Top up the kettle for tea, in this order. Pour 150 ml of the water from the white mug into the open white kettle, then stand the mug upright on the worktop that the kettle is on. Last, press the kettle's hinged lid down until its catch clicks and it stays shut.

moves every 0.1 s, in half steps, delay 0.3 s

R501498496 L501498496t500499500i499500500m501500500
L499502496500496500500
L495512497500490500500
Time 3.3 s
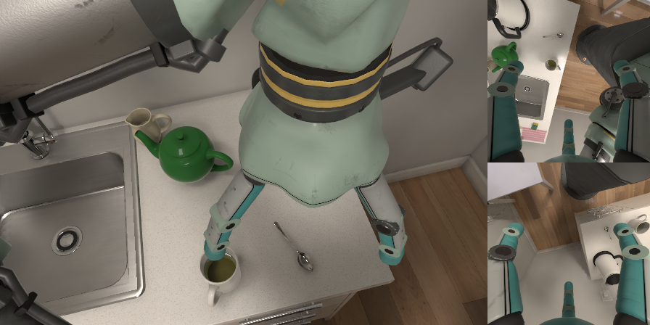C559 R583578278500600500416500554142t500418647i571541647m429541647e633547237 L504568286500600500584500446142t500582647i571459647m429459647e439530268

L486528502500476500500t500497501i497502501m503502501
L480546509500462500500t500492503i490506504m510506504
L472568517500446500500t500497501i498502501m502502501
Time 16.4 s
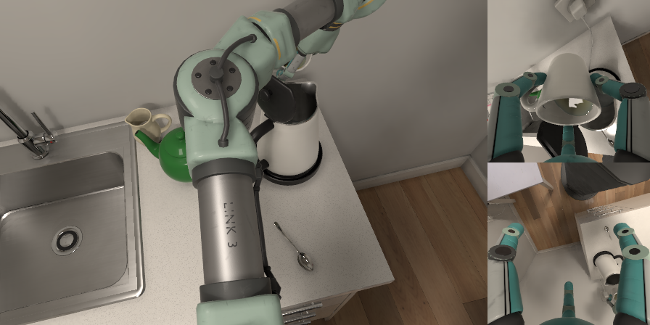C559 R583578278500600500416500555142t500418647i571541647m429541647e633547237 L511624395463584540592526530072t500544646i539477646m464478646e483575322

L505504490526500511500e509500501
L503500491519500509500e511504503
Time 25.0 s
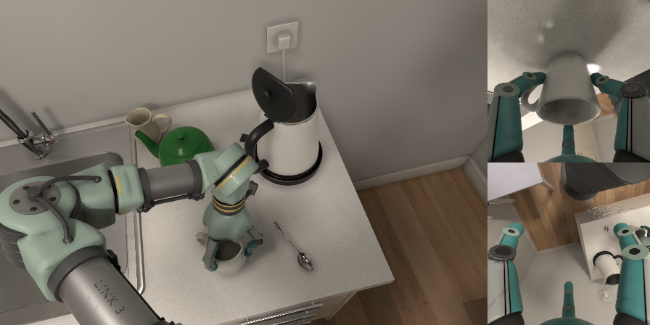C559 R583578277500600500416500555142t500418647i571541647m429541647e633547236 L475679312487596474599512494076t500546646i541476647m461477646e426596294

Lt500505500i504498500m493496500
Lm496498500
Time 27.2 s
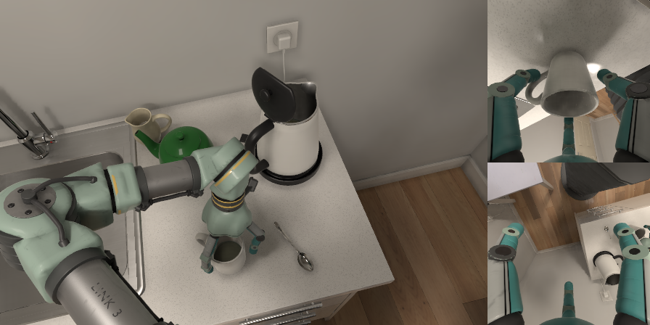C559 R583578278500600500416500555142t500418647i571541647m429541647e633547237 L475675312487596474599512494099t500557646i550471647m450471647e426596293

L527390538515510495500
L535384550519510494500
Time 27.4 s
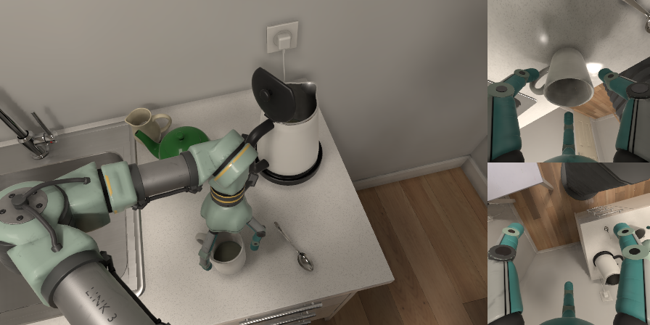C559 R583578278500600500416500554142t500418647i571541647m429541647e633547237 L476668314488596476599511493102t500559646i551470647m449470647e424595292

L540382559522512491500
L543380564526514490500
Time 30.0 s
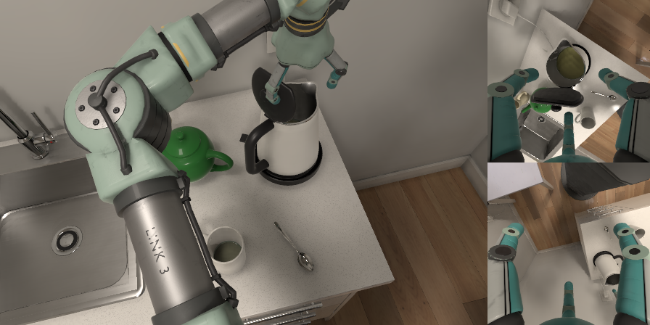C559 R583578278500600500416500555142t500418647i571541647m429541647e633547237 L515614371503597525596505471102t500559646i551470647m449470647e459571314

L545512536
L551526541
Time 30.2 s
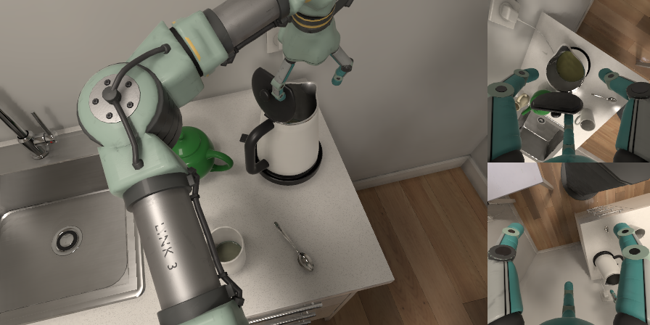C559 R583578278500600500416500555142t500418647i571541647m429541647e633547237 L518614374503597525595505471103t500559646i551470647m448470647e462571315

L553536542
L551550541
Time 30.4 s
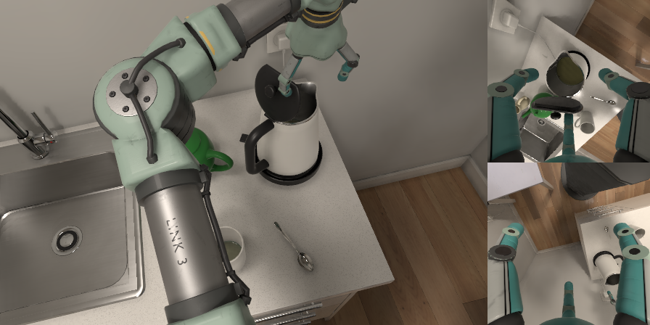C559 R583578278500600500416500555142t500418647i571541647m429541647e633547237 L520615376503597525596505471103t500559646i551470647m448470647e464571316

L544558534
L534560527
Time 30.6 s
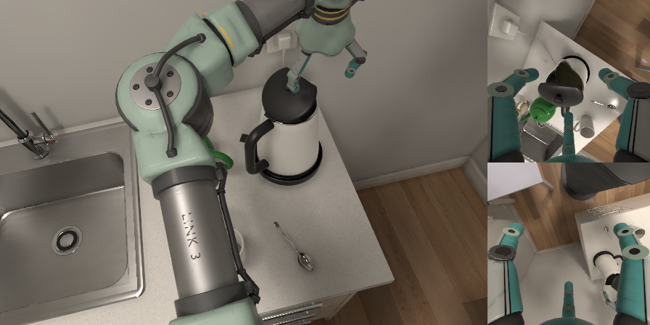C559 R583578278500600500416500555142t500418647i571541647m429541647e633547237 L526618381503597525596505471103t500559646i551470647m448470647e473572319

L524554517
L514540510
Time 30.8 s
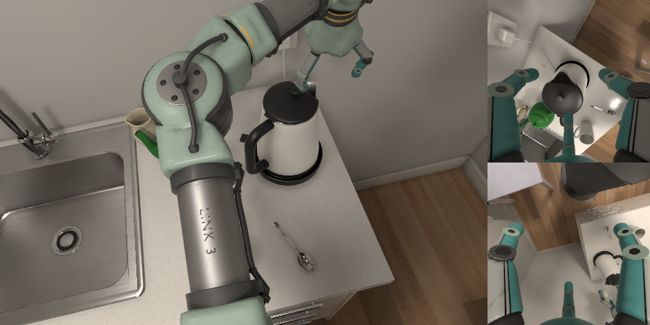C559 R583578278500600500416500555142t500418647i571541647m429541647e633547237 L529622384503597525596505471103t500559646i551470647m448470647e476573320

L509524503
L504510499
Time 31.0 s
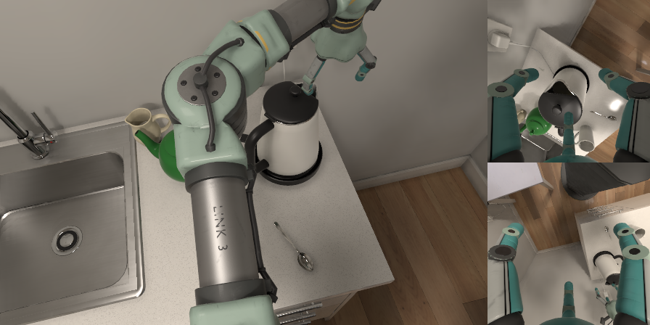C559 R584578278500600500416500555142t500418647i571541647m429541647e633547237 L532628387503597525595505471103t500559646i551470647m448470647e480576321

hold
hold
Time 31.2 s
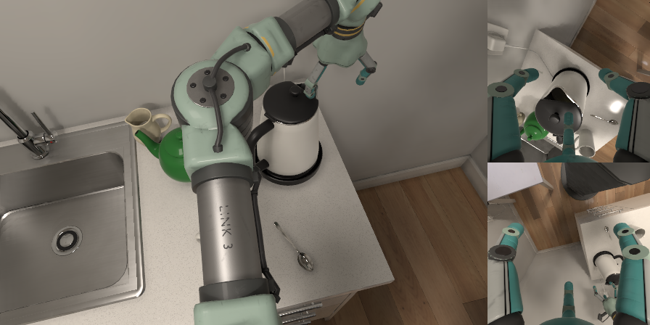C559 R583578278500600500416500555142t500418647i571541647m429541647e633547237 L533632388503597525596505471103t500559646i551470647m448470647e482580322

hold
hold
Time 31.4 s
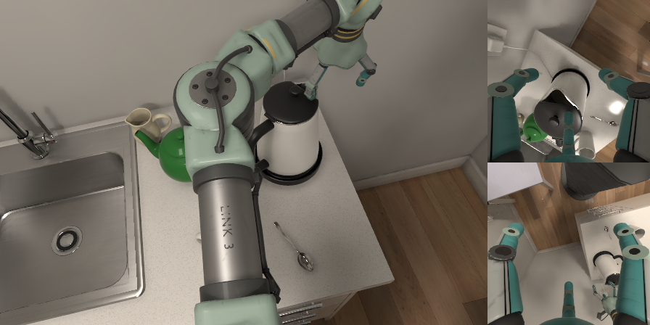C559 R583578278500600500416500554142t500418647i571541647m429541647e633547237 L534632388503597525596505471103t500559646i551470647m448470647e482580322

L501502496
L501506496
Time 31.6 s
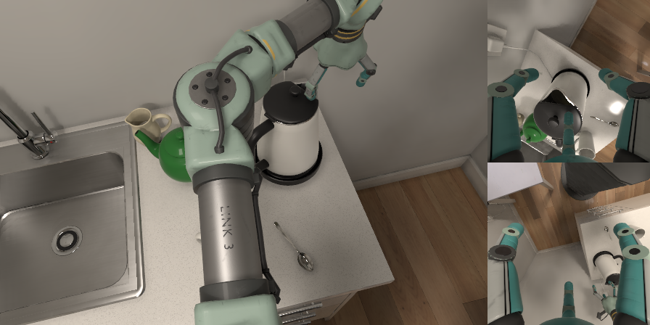C559 R583578277500600500416500554142t500418647i571541647m429541647e633547237 L534632388503597526596505471103t500559646i551470647m448470647e482580322

L501510496
L501510496
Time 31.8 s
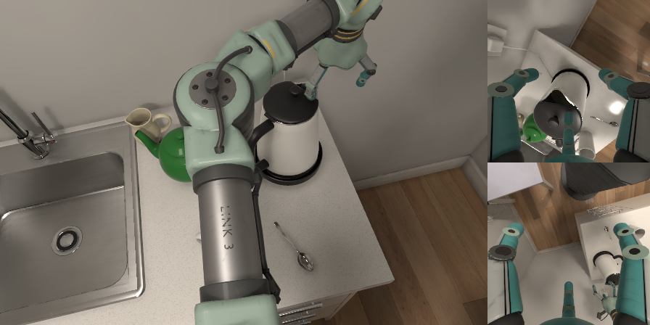C559 R583578278500600500416500555142t500418647i571541647m429541647e633547237 L534633388503597526596505471103t500559646i551470647m448470647e482580322

L499514496
L501496497
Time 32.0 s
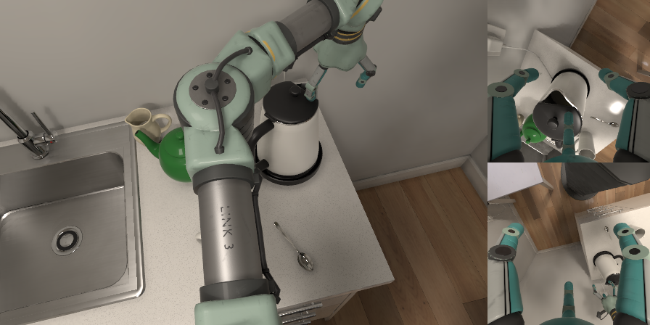C559 R583578278500600500416500555142t500418647i571541647m429541647e633547237 L534633388503597526596505471103t500559646i551470647m448470647e482580322

L499496498m498501501
hold
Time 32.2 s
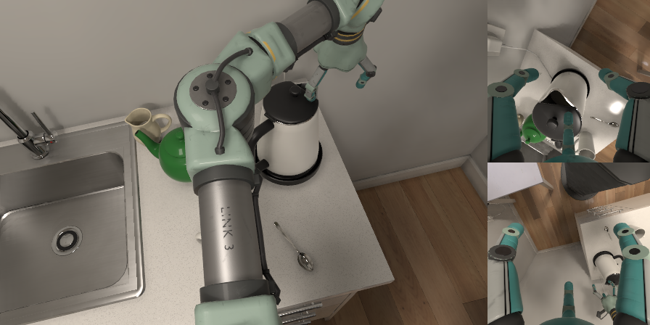C559 R583578277500600500416500555142t500418647i571541647m429541647e633547237 L534634388502597525595505471102t500559646i551470647m450469646e482581323

hold
hold
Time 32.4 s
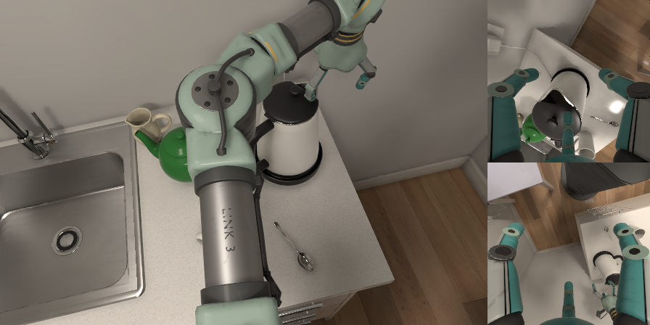C559 R583578277500600500416500555142t500418647i571541647m429541647e633547237 L534633388502597525595505471102t500559646i551470647m449470647e483580323

hold
L501486496
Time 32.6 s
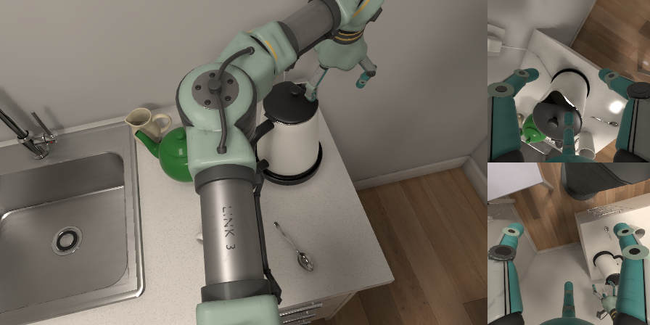C559 R583578278500600500416500555142t500418647i571541647m429541647e633547237 L534633388502597525595505471103t500559646i551470647m448470647e483580323

L501472496
L500446492
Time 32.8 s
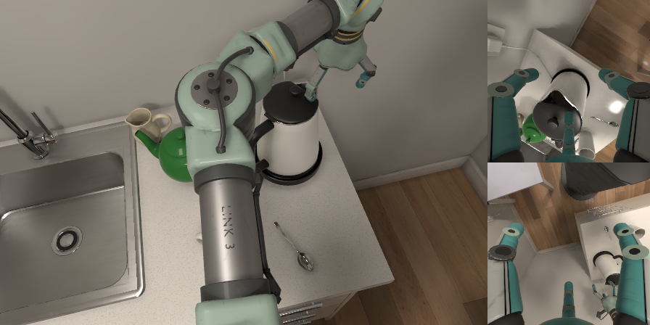C559 R583578278500600500416500555142t500418647i571541647m429541647e633547237 L534633388502597525596505471102t500559646i551470647m449471647e482580323

L499426484
L496406468
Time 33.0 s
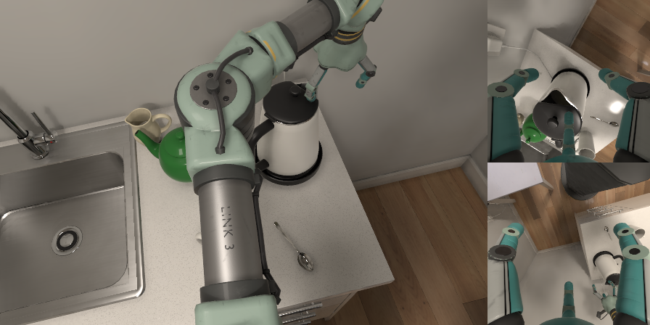C559 R583578277500600500416500555142t500418647i571541647m429541647e633547237 L534633388502597525596505471103t500559646i551470647m448470647e482580322

L495400451
L492404435
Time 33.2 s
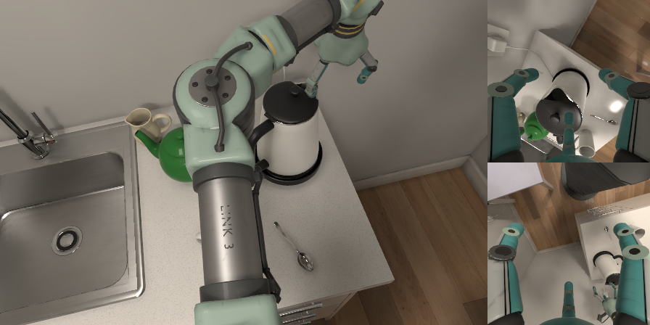C559 R583578278500600500416500555142t500418647i571541647m429541647e633547237 L534627387503597525596505471103t500559646i551470647m448470647e482577322

L492418429
L491440440
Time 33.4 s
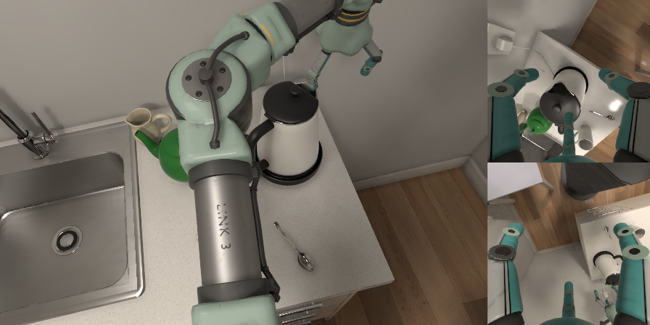C559 R583578278500600500416500555142t500418647i571541647m429541647e633547237 L533619384503597526595505471103t500559646i551470647m448470647e480572320

L494460456
L499478475
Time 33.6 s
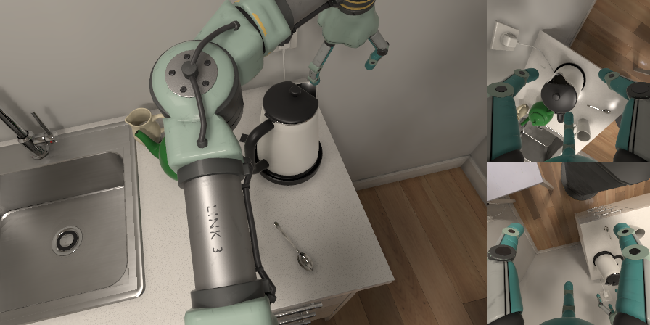C559 R583578277500600500416500555142t500418647i571541647m429541647e633547237 L533613380503597526595505471103t500559646i551470647m448470647e479570320

L500488487
hold
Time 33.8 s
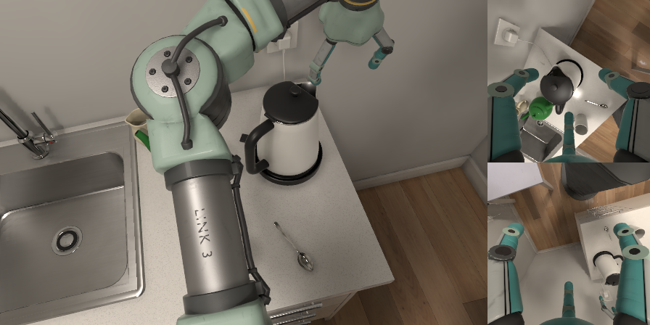C559 R583578277500600500416500555142t500418647i571541647m429541647e633547237 L532607374503597526596505471103t500559646i551470647m448470647e475565317

hold
hold
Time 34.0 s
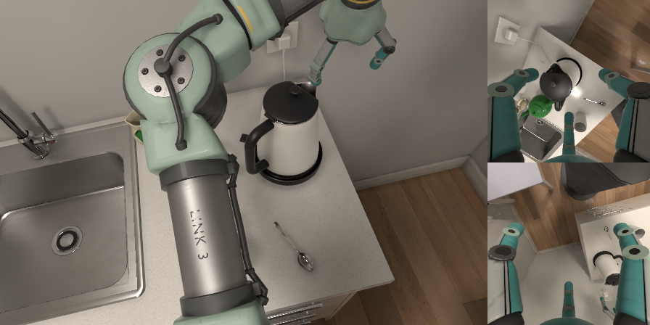C559 R583578277500600500416500554142t500418647i571541647m429541647e633547237 L532606373503597526596505471103t500559646i551470647m448470647e474565317

hold
hold
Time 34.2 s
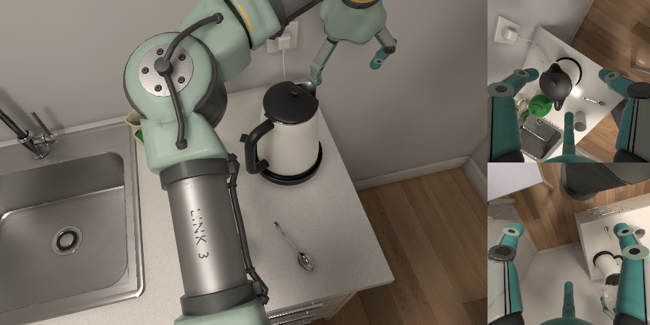C559 R583578278500600500416500555142t500418647i571541647m429541647e633547237 L532606373503597526596505471103t500559646i551470647m448470647e474565317

hold
hold
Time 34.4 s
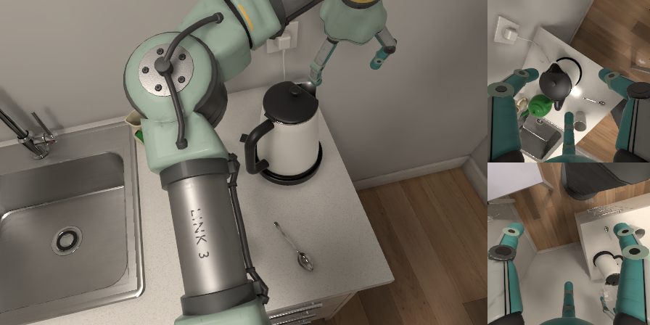C559 R583578278500600500416500555142t500418647i571541647m429541647e633547237 L532606373503597525596505471103t500559646i551470647m448470647e474565317

hold
hold
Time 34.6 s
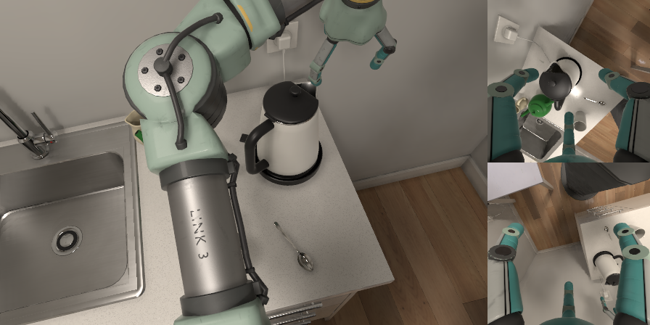C559 R583578278500600500416500554142t500418647i571541647m429541647e633547237 L532606373503597526596505471103t500559646i551470647m448470647e474565317

hold
hold
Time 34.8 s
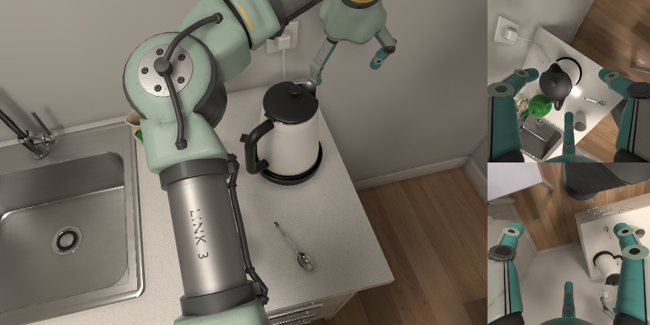C559 R583578278500600500416500554142t500418647i571541647m429541647e633547237 L532606373503597525596505471103t500559646i551470647m448470647e474565317

hold
hold
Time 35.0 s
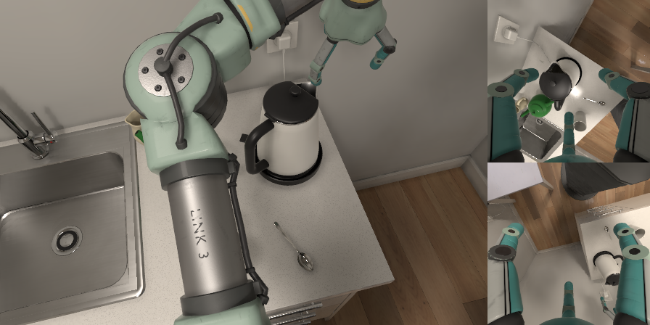C559 R583578278500600500416500555142t500418647i571541647m429541647e633547237 L532606373503597525596505471103t500559646i551470647m448470647e474565317

hold
hold
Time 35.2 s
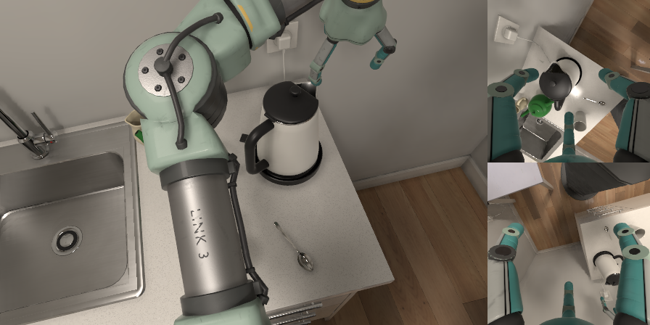C559 R583578278500600500416500555142t500418647i571541647m429541647e633547237 L532606373503597525596505471103t500559646i551470647m448470647e474565317

hold
hold
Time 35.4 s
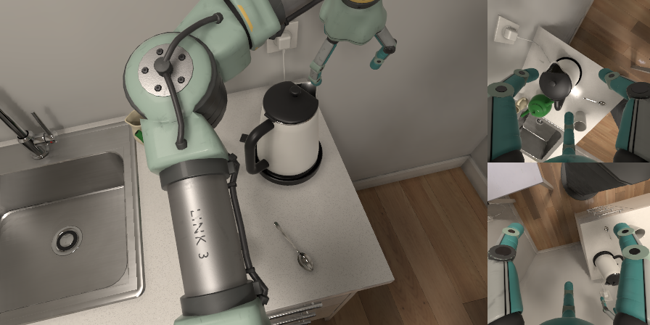C559 R583578278500600500416500555142t500418647i571541647m429541647e633547237 L532606373503597526596505471103t500559646i551470647m448470647e474565317

hold
hold
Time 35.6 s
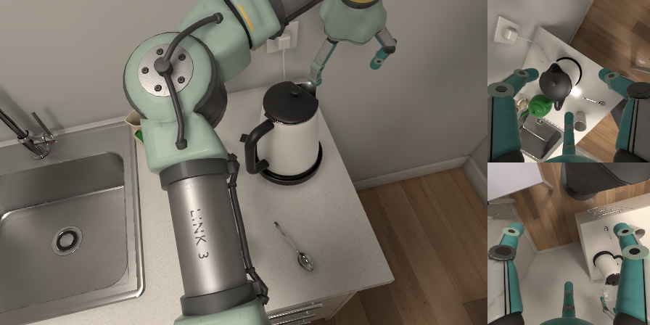C559 R583578278500600500416500555142t500418647i571541647m429541647e633547237 L532606373503597526596505471103t500559646i551470647m448470647e474565317

done
